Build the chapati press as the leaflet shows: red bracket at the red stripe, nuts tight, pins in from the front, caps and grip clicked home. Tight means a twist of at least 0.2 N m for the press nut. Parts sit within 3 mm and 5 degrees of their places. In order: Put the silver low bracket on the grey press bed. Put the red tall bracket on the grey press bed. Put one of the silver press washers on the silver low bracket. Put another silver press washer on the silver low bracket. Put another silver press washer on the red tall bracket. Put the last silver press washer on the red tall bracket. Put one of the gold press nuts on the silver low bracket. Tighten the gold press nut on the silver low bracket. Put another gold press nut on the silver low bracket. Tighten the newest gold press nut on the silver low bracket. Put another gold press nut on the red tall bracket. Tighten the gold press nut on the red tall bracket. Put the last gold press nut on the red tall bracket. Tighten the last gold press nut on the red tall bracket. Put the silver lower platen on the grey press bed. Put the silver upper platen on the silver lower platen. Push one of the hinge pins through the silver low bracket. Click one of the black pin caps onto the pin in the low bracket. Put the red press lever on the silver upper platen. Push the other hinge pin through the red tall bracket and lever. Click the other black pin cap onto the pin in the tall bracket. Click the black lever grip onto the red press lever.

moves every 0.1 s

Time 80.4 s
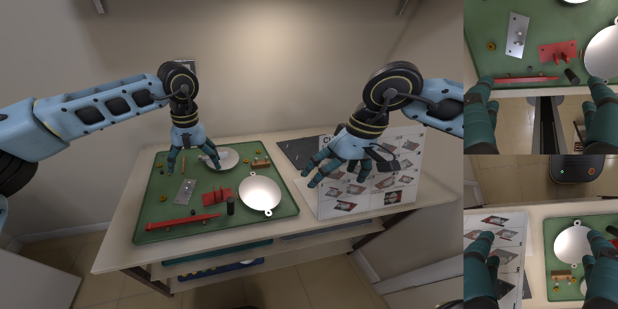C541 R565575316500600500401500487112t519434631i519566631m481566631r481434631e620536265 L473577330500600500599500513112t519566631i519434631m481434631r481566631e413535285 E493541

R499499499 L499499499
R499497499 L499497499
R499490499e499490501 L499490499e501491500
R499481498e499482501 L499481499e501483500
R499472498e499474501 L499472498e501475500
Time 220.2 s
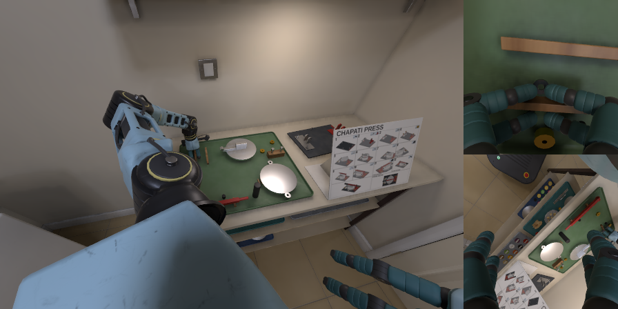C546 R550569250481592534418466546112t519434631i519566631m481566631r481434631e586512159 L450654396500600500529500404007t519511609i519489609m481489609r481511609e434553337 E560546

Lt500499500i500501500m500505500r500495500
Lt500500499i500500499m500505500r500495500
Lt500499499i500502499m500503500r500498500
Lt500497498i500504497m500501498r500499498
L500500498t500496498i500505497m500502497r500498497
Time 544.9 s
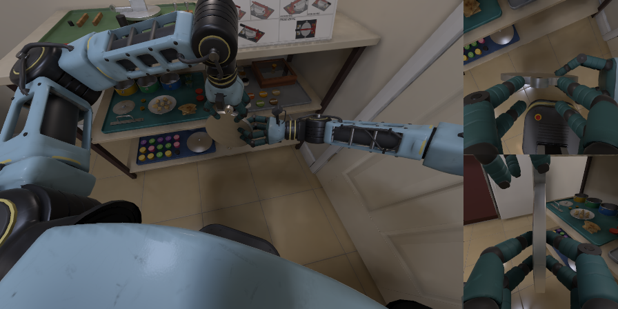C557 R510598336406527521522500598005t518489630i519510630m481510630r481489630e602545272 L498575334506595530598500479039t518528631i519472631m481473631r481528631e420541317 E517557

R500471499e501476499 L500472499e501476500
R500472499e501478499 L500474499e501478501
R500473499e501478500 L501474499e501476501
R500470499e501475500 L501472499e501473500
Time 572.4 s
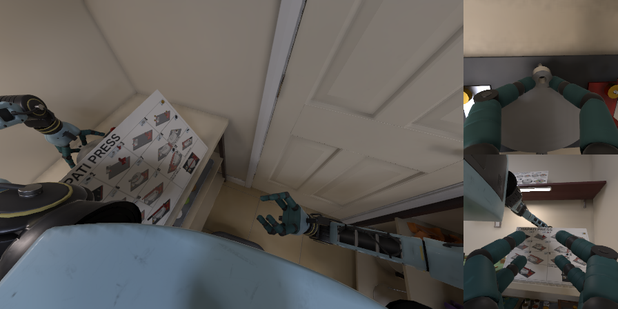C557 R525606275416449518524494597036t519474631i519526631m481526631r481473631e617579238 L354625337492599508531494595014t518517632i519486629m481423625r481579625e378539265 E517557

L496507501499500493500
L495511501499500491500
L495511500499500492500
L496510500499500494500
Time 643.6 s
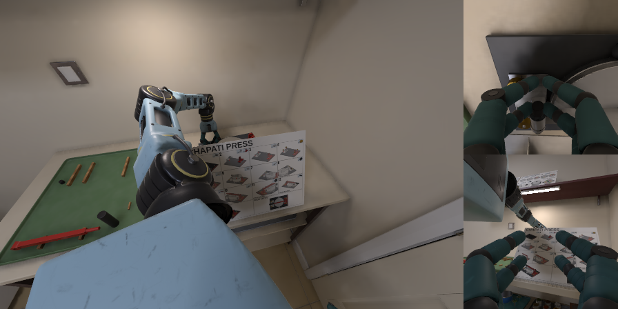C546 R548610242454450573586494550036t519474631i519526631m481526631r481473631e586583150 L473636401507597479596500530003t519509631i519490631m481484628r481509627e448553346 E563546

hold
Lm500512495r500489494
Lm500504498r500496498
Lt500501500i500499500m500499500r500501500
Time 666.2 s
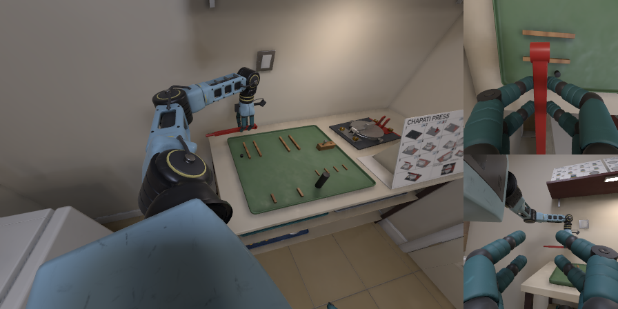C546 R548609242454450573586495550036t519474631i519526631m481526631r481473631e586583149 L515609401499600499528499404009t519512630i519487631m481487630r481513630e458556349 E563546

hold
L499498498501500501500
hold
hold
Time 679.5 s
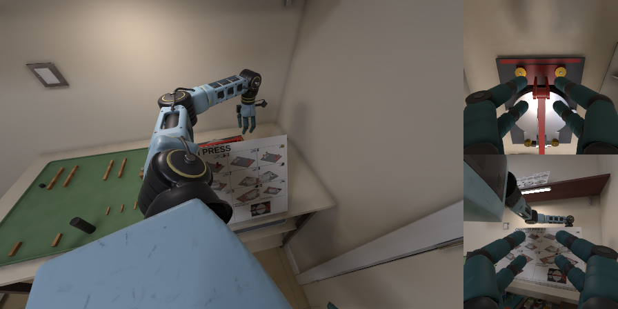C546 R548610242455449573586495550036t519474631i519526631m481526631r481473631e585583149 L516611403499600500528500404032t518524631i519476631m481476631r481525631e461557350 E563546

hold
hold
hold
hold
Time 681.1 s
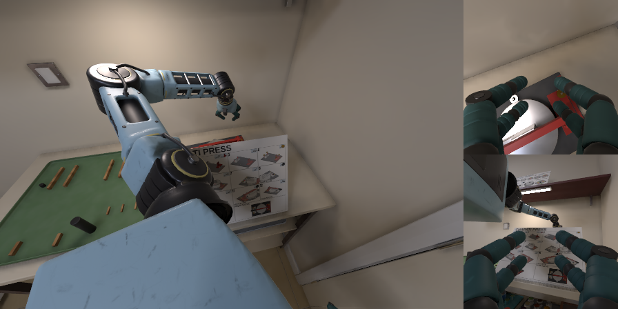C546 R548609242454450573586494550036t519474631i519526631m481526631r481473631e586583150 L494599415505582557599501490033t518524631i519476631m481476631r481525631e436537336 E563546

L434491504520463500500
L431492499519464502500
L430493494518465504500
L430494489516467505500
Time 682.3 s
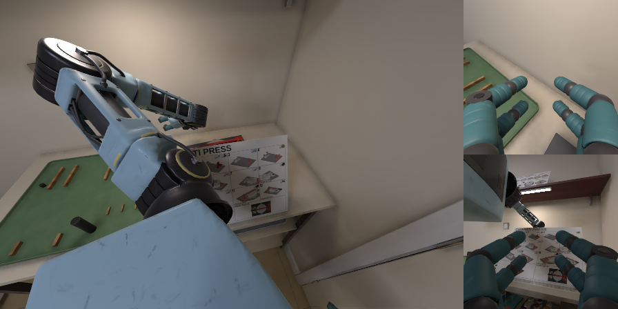C546 R548609242454450573586494550036t519474631i519526631m481526631r481473631e586583150 L428595395424540551556500583033t518524631i519476631m481476631r481525631e429525323 E563546

L450502448506471513500e500503502
L453503445505471514500e506500507
L458504442504471515500e514496513
L462505439503471515500e521493519
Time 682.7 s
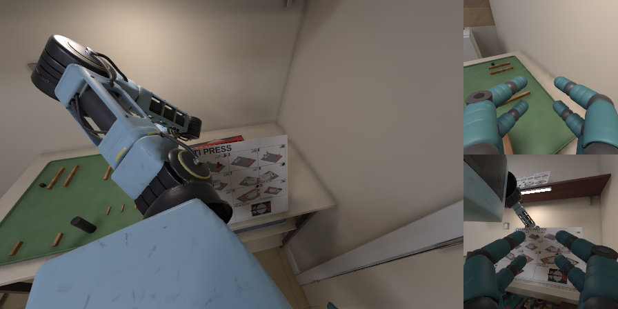C546 R548609242454450573586494550036t519474631i519526631m481526631r481473631e587583150 L412596376407524526527500596033t518524631i519476631m481476631r481525631e430525324 E563546

L465505437502471515500e526494523
L468505439502472514500e526498523
L478503455501479511500e518501517
Le510503510
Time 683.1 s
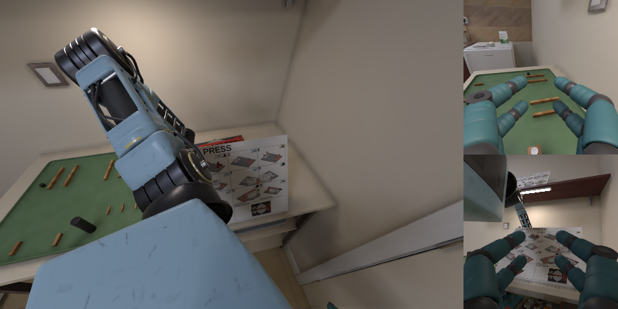C546 R548609242454450573586494550036t519474631i519526631m481526631r481473631e586583150 L402597358400510501501500600032t518524631i519476631m481476631r481525631e437523331 E563546

L496500490
hold
hold
L500499499500499500500
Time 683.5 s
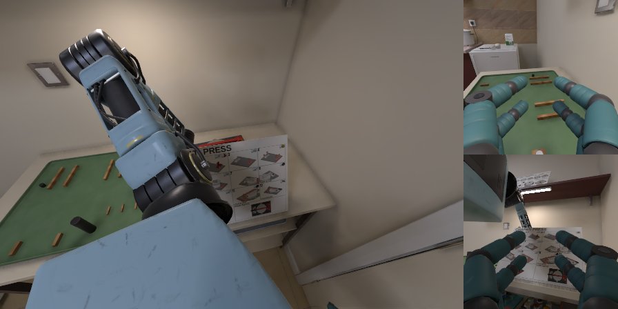C546 R548609242454450573586494550036t519474631i519526631m481526631r481473631e586583150 L402597357400509498498500600032t518524631i519476631m481476631r481525631e438523332 E563546

hold
hold
L501518498
L503536497
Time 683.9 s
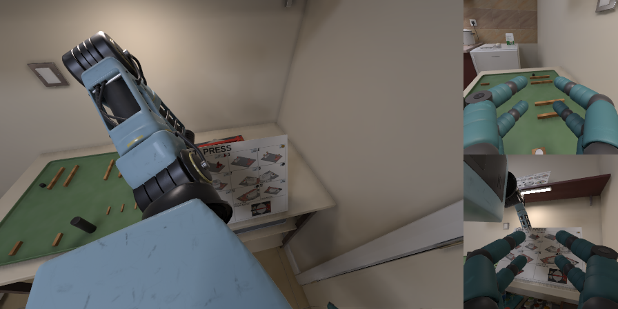C546 R548609242454449573586494550036t519474631i519526631m481526631r481473631e586583150 L402600357400509497497500600032t518524631i519476631m481476631r481525631e438524333 E563546

L504551497
L503555499
L502554499
L501550499500500499500
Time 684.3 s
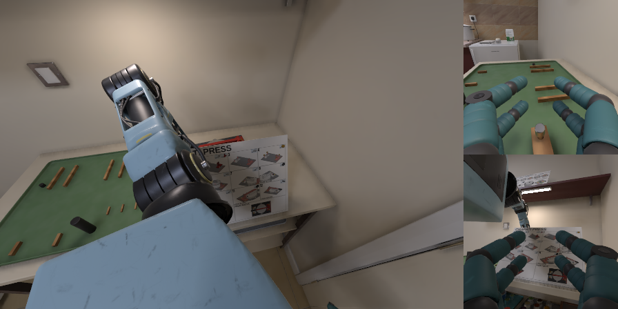C546 R548609242454450573586494550036t519474631i519526631m481526631r481473631e586583150 L403618356400508497497500600032t518524631i519476631m481476631r481525631e442539340 E563546

L500540498
L500529498
L500516498
hold
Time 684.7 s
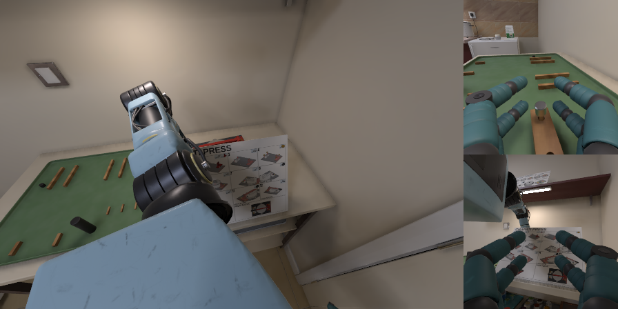C546 R548609242454450573586494550036t519474631i519526631m481526631r481473631e586583150 L403628356400508497497500600032t518524631i519476631m481476631r481525631e444549344 E563546

hold
hold
hold
Lt500490500i500510500m500507502r500491501
Lm500517495r500483495
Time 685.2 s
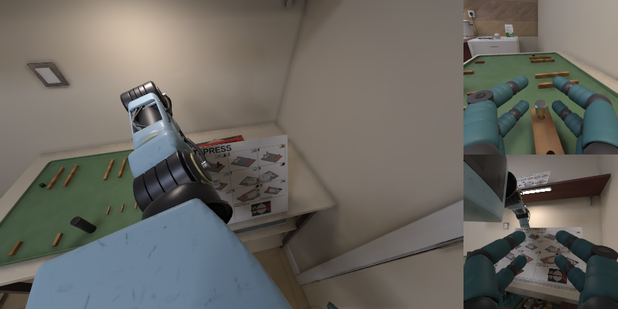C546 R548609242454450573586494550036t519474631i519526631m481526631r481473631e586583150 L403628356400509497497500600024t518520631i519479631m481478631r481521632e445549344 E563546

Li500509500m500517495r500483495
Lm500517494r500483494
Lm500516493r500484493
hold
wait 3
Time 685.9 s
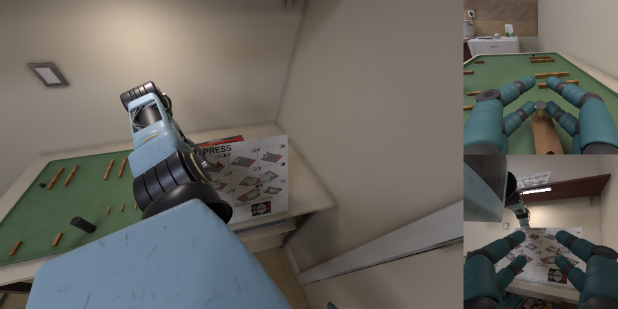C546 R548609242454450573586494550036t519474631i519526631m481526631r481473631e586583150 L403628356400509497497500600012t518514631i519486631m481486629r481513630e445549344 E563546

L500493499
L500487499
L500481499
L500478498
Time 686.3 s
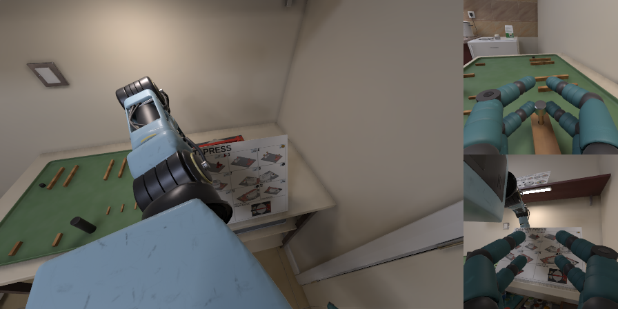C546 R548609242454450573586494550036t519474631i519526631m481526631r481473631e586583150 L403624356400509497497500600012t518514631i519486631m481486629r481513630e444546343 E563546

L499473498
L500467498500499500500
L504461496501496497500e487466483
L511458493502491492500
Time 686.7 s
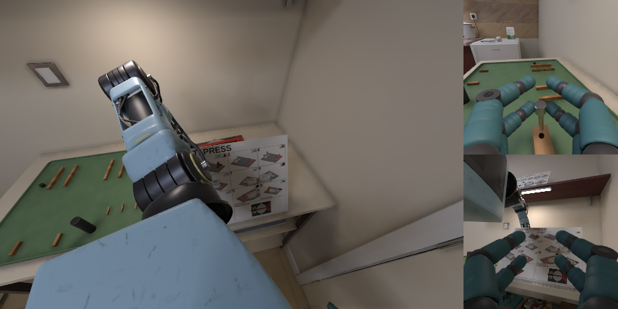C546 R548609242454449573586494550036t519474631i519526631m481526631r481473631e586583150 L404613356401511495495500600012t518514631i519486631m481486629r481513630e441537340 E563546

L521463488503483485500
L530471484504477480500e489464475
L539480485506472476500e494469479
L547485488508470474500e497475483
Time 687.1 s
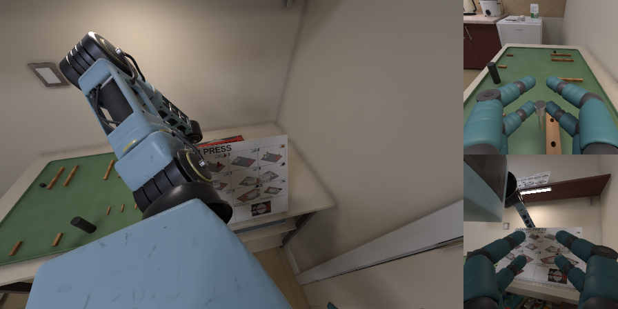C546 R548609242454449573586494550036t519474631i519526631m481526631r481473631e586583150 L414604351410534472470499595012t518514631i519486631m481486629r481513630e437525331 E563546

L555488494511469473500
L560490499513469474500
L562492507515469476500e497496494
L562494513516470478500
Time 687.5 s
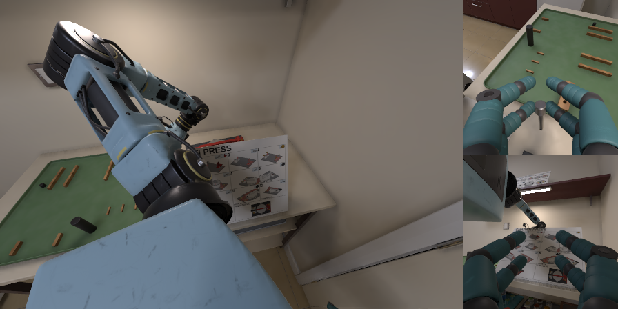C546 R548610242454449573586494550036t519474631i519526631m481526631r481473631e586583150 L435602351437562453439498579012t518514631i519486631m481486629r481513630e435521327 E563546

L562496521517471480500
L562497527518472481500
L559498533519473483500
L555498538520473485500
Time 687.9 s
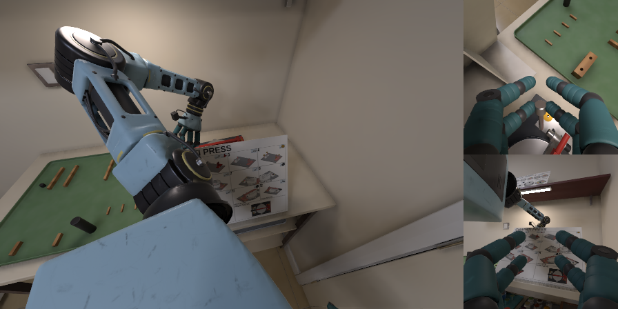C546 R548610242454450573586494550036t519474631i519526631m481526631r481473631e586583150 L455601360467582453417499556012t518514631i519486631m481486629r481513630e435522328 E563546

L552499543521474487500
L548499547521474489500
L544499551522475491500e506516514
L539499555523475492500
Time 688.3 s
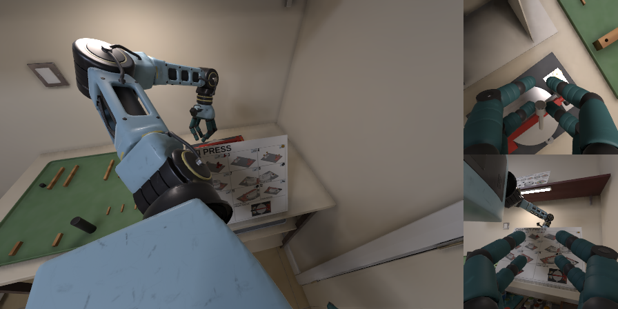C546 R548610242454450573586495550036t519474631i519526631m481526631r481473631e586583150 L471601377488594468405498530012t518514631i519486631m481486629r481513630e437527332 E563546

L534499558524475493500
L529500561524475495500
L524499563525475497500
L519499565525475499500
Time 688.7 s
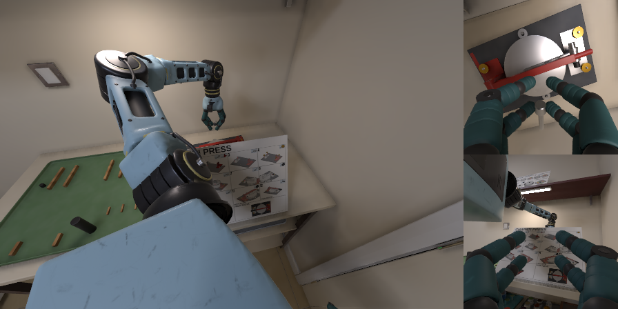C546 R548610242454450573587494550036t519474631i519526631m481526631r481473631e586583150 L481601398498600492400498502012t518514631i519486631m481486629r481513630e441532338 E563546

L514499566526475500500
L511499563524476501500
L506500545518482501500
L503500524
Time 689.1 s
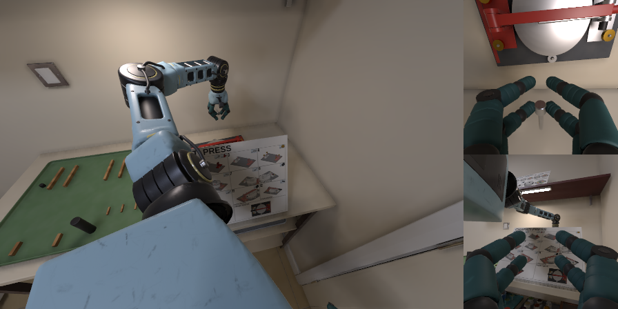C546 R548610242455450573587495550036t519474631i519526631m481526631r481473631e586583149 L484601417496599514403499477012t518514631i519486631m481486629r481513630e446539343 E563546

hold
hold
hold
hold
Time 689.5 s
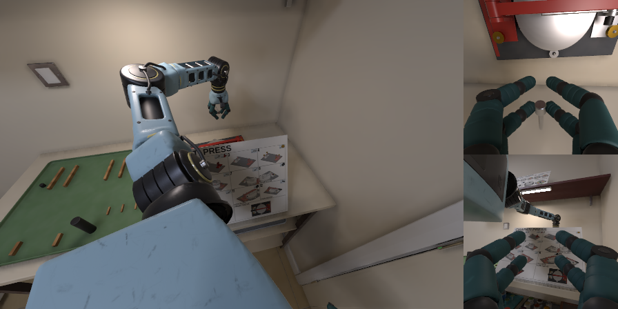C546 R548610242454450573586494550036t519474631i519526631m481526631r481473631e586583150 L484601418496598517403500475012t518514631i519486631m481486629r481513630e447539344 E563546

L500499500501500500500 B501496500
B504486500
B508472500
B512458500
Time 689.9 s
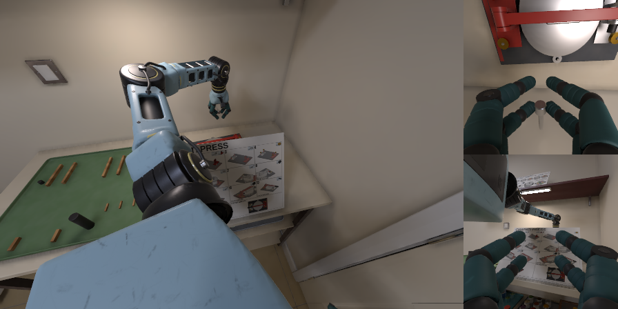C546 R549609241454450574586494550036t519474631i519526631m481526631r481473631e586583149 L485602417496598517403500475012t518514631i519486631m481486629r481513630e447539343 E563546

B515447501
B517442501
B517442500
B515447500
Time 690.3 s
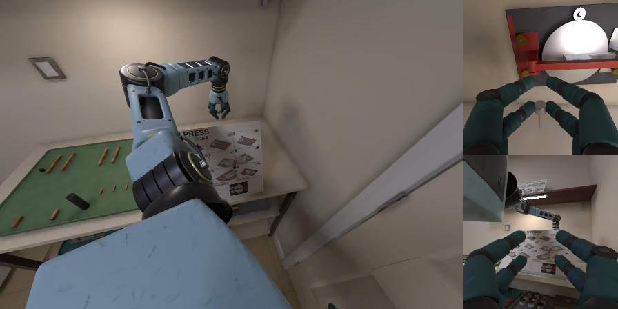C546 R548610242455449573586495550036t519474631i519526631m481526631r481473631e584583153 L484601419495598518403500475012t518514631i519486631m481486629r481513630e444539346 E563546

B513457500
B509470501
B504485500
hold
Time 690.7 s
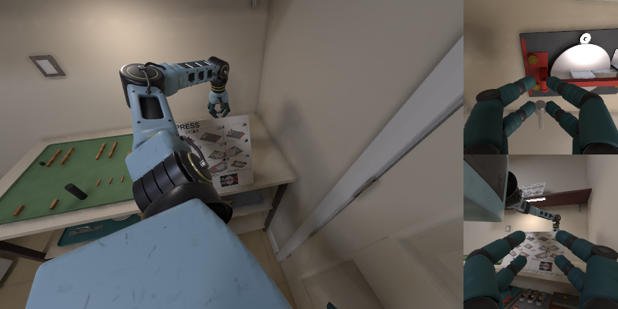C545 R547610242455449573586495550036t519474631i519526631m481526631r481473631e585583151 L484601419495598518403500475012t518514631i519486631m481486629r481513630e445539345 E563546

L496502502
hold
hold
hold
